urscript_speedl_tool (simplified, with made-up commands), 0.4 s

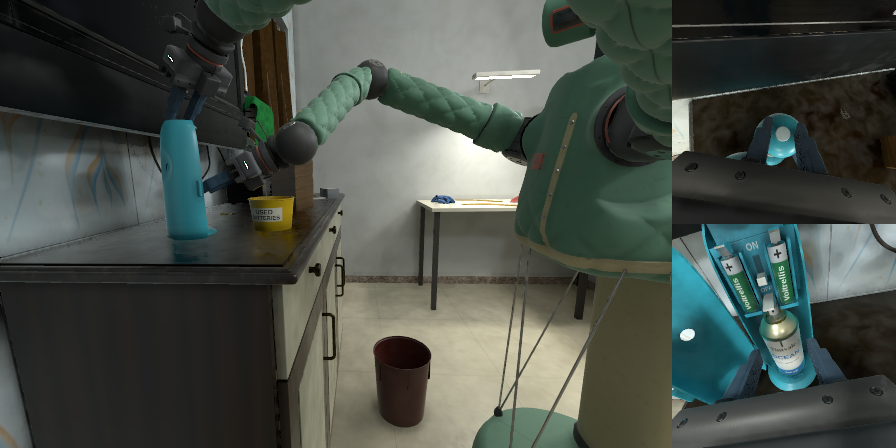R -269 30 630, -91 42 -5, -5 0 100, 58. L -309 -114 627, -60 72 34, 49 0 87, 28. Base. Camera 1077, 0 17 98, 100 2 0

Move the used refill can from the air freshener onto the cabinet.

right: speedl(in_tool([0.022, -0.001, 0.069, 0.00, 0.00, 0.00]), a=5)
right: rq_move(121)
left: speedl(in_tool([0.000, 0.000, 0.001, 0.00, 0.00, 0.00]), a=5)
left: rq_move(189)
set_base([0.000, 0.000, 0.000])
